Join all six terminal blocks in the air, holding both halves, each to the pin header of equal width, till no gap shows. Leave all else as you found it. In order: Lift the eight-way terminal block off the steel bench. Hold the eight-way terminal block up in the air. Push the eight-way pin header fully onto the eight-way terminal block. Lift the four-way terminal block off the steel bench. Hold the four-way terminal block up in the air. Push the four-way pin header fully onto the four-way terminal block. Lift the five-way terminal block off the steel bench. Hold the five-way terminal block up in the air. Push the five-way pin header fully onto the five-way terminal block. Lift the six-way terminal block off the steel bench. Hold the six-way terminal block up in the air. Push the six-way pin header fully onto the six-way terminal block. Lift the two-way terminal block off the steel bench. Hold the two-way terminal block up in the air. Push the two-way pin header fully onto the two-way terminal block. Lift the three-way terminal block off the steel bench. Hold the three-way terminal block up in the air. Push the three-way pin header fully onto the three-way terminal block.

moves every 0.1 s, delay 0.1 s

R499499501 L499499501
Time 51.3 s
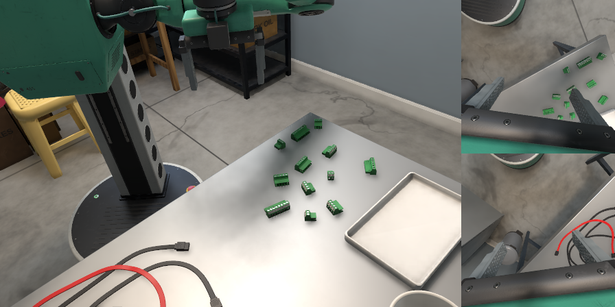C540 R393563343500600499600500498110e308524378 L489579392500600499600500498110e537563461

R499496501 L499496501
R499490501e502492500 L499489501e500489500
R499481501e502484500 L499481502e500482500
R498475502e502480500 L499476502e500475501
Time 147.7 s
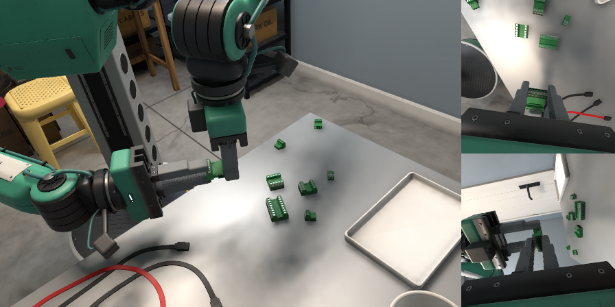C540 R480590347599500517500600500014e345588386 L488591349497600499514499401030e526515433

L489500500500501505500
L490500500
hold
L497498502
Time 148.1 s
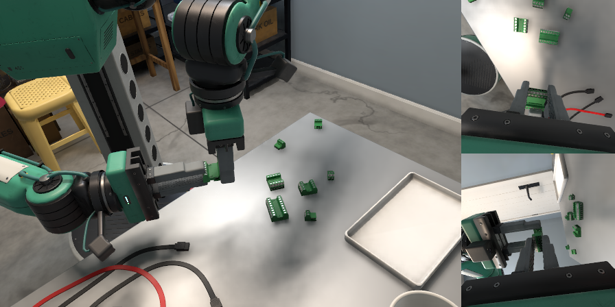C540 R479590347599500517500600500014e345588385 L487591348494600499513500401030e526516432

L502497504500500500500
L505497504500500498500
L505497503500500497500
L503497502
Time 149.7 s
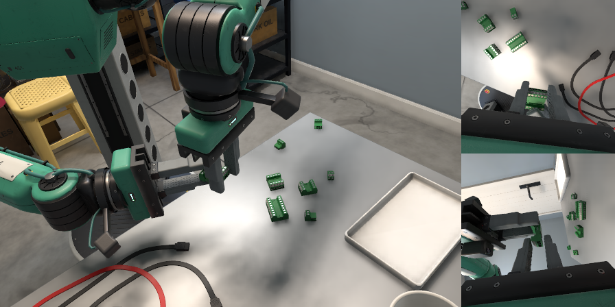C540 R481590348599500517500600500021e346588386 L486591341497600502431500428030e521514424

L484498493500548500500
L487499495500539500500
L490499498500527500500
L494499500500514501500
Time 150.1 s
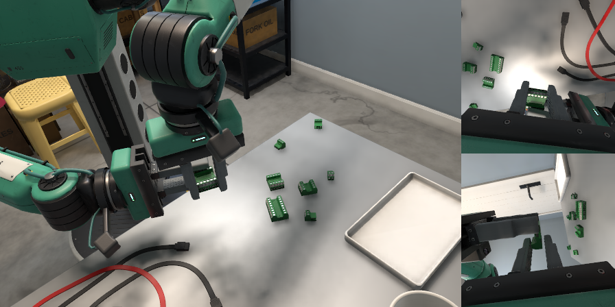C540 R481590348599500517500600500021e346588386 L480591338499600504402500482030e518514418

hold
hold
R499499501500500500479
L499498501
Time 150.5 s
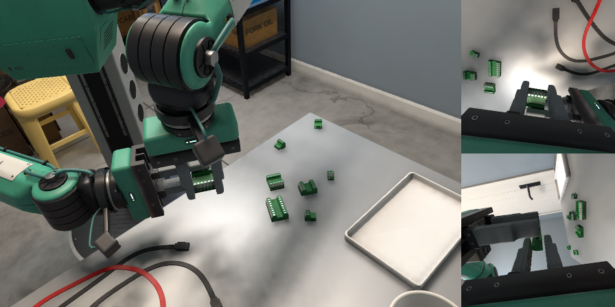C540 R481590348599500517500600500015e346588386 L480591338499600504401499483030e518514418

hold
hold
L499498501500501500500
hold
hold
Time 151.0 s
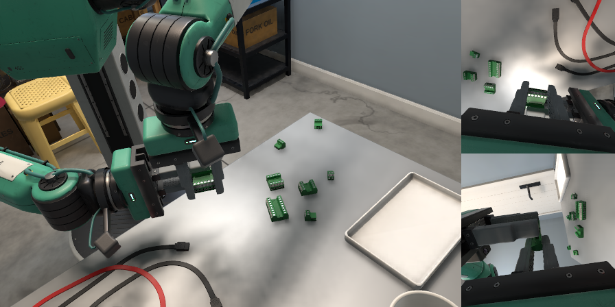C540 R481590347599500517500600500014e346588386 L480591338499600504401499483030e518514418

L499500504501500499500
L499501507
L499501509502499500500
L499501510504498500500
L500501509504494500500
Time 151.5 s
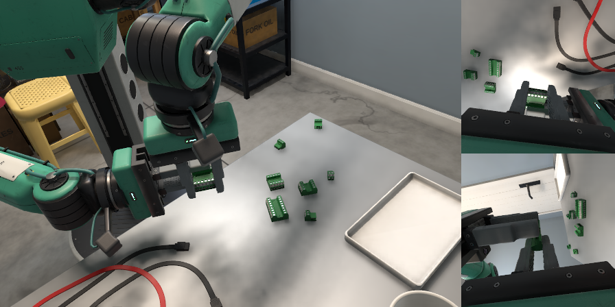C540 R481590349598500518500600500014e346588386 L480591339499600505402500482030e518514419

L500501508503490500500
L499501508502492500500
L498501507502499500500e501505498
L496501507503511501500
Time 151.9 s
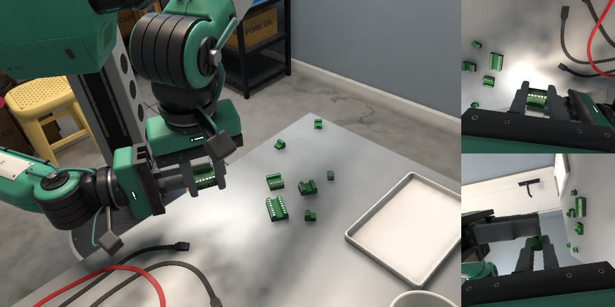C540 R481590349598500519500600500014e346588386 L480591340499600505404500473030e519515419

L495502507503520501500
L496501507502515500500
L498501508502504500500
L500501508503490500500
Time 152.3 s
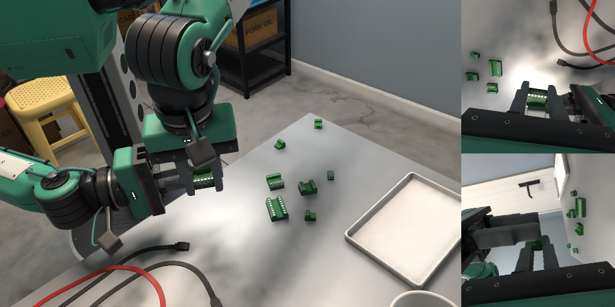C540 R481590349598499518500600500014e346588386 L479591340500600505400500492030e519515419

L501501508503480500500
L500501508502485500500
L499501507502496500500
L497501507502509500500
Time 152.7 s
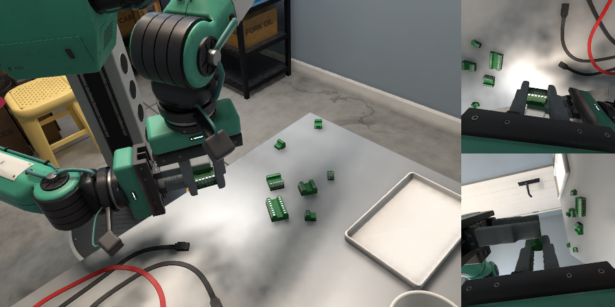C540 R481590349598500519500600500014e346588386 L480591341499600505404500473030e519515420

L495501507502518501500
L496501507503514501500
L498501507503504500500
L499501507502493500500
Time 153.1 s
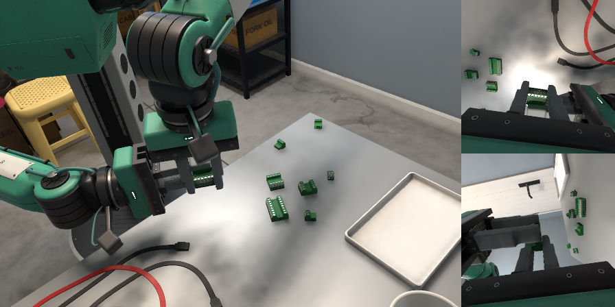C540 R481590349598500517500600501014e346588386 L480591341499600506401500489030e519515419

L500501507502486500500
L500501506502489500500
L499501506
L498501506502502500500
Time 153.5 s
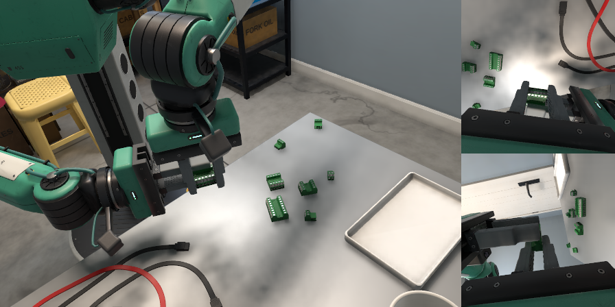C540 R481590349598500519500600500014e346588386 L480591341498600505403500476030e519515420

L498501506502504500500
L498501506502503500500
hold
hold
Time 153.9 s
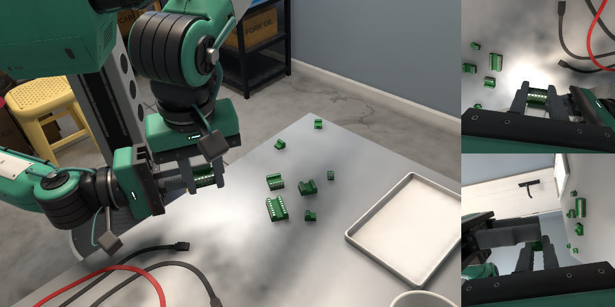C540 R481590349598500518500600500014e346588386 L480591341499600505402500479030e519515420

L497501507503507500500
L496501509503512500500
L497501508503509501500
L498501508503502501500
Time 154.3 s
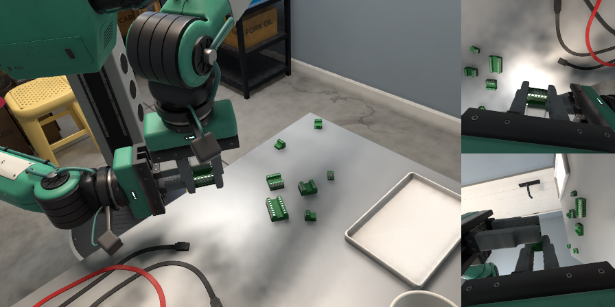C540 R481590349598499518500600501015e346588386 L479591341500600506401500489030e519515420

L500502508502492500500
L501501507502484499500
L500501507503488500500
L499501506503496500500
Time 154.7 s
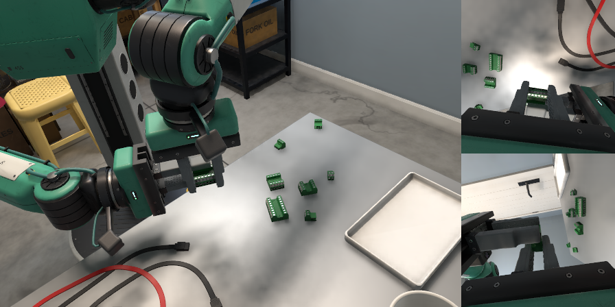C540 R481590349598500520500600501014e347588386 L480591342499600506403500476030e520514420

L497502506503506500500
L496502506502513500500
L497501507502511501500
R498497496 L498501507
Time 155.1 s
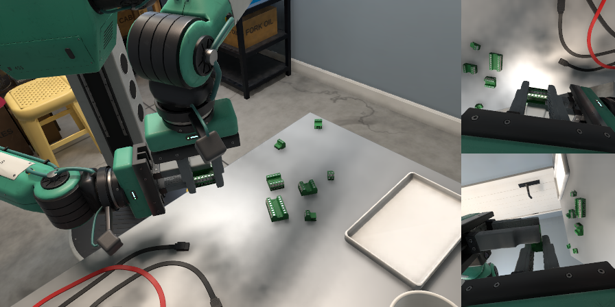C540 R481590349599500517500600501015e346588386 L479591341499600506401500485030e519514420

L499502507502500500500
L499502506502497500500
L499501502
L499499498500500499500
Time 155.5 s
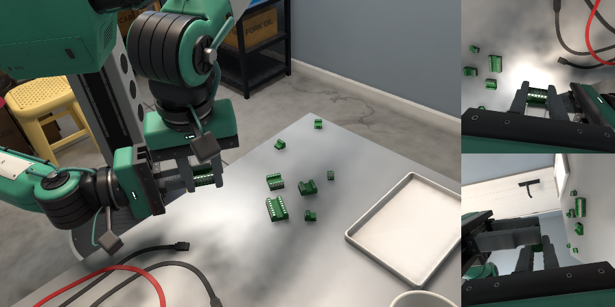C540 R481590349598500518500600500014e346588386 L479591341499600507401500485030e519514419

L499499495497501499500
L500498494496501499500
hold
L500498500499499500500
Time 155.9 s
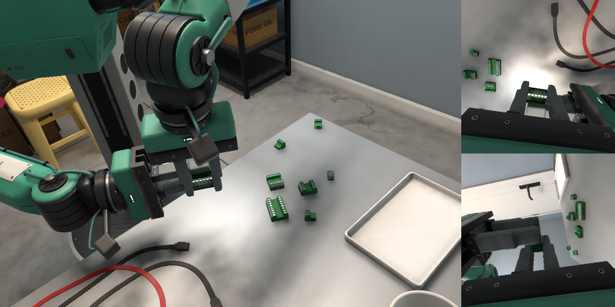C540 R481590347599500516500600500014e347588386 L479591339500600504401500486030e519514419

L500499501
L500499501
hold
hold
R499499501
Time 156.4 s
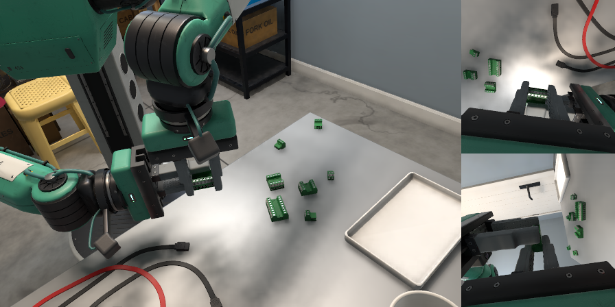C540 R481590347599500517500600500014e347588386 L479591339499600504401500486030e519514419

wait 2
R498498502
R499498501
R499499501
hold
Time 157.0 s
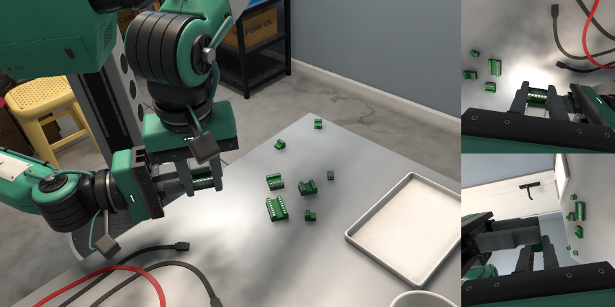C540 R481590347599500517500600500014e347588386 L480591339499600503401500485030e519514419

hold
L499498501
R498498502500500500515
hold
hold
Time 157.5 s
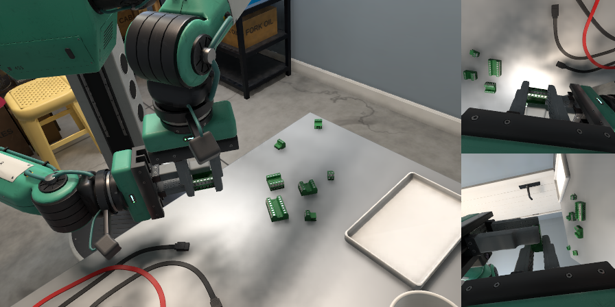C540 R481590347599500517500600500029e347588386 L479591339499600503401500485030e519514419

R499499501
L503499500
L510499499
L522501502500501500500
